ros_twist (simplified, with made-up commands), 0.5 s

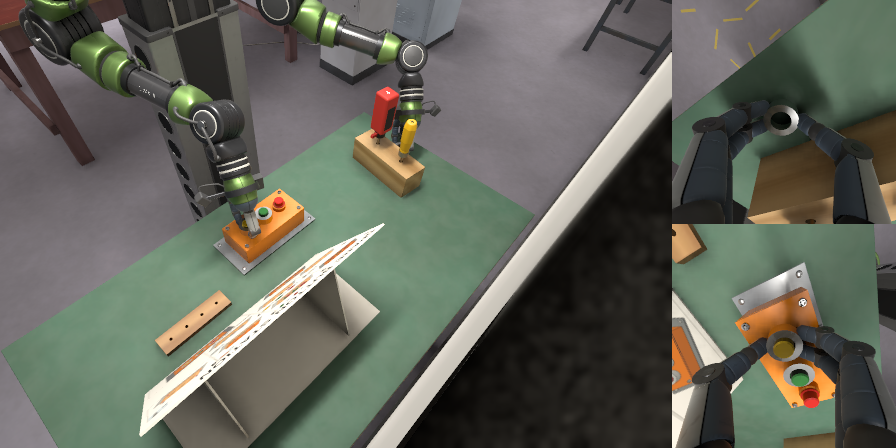R 319 -196 922, 1 0 -100, -95 31 -1, 27, tips 0 -23 144, 12 21 145, -12 21 145. L 371 306 870, 0 0 -100, 79 -62 0, 28, tips 0 21 144, 12 -24 146, -12 -24 146. Base. Camera 777 -469 1604, -38 48 -79, 73 68 6

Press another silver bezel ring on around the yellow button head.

right_twist: {linear: {x: 0.007, y: 0.001, z: 0.021}, angular: {x: 0.00, y: 0.00, z: 0.00}}
right_gripper: {position: 0.013}
right_thumb: {thumb_x: 0.000, thumb_y: 0.000, thumb_z: 0.000}
right_index: {index_x: 0.000, index_y: 0.000, index_z: 0.000}
right_middle: {middle_x: 0.000, middle_y: 0.000, middle_z: 0.000}
left_twist: {linear: {x: 0.002, y: 0.000, z: -0.001}, angular: {x: 0.00, y: 0.00, z: 0.00}}
left_gripper: {position: 0.013}
left_thumb: {thumb_x: 0.000, thumb_y: 0.000, thumb_z: 0.000}
left_index: {index_x: 0.000, index_y: 0.000, index_z: 0.000}
left_middle: {middle_x: 0.000, middle_y: 0.000, middle_z: 0.000}
cmd_vel: {linear: {x: 0.000, y: 0.000}, angular: {z: 0.000}}
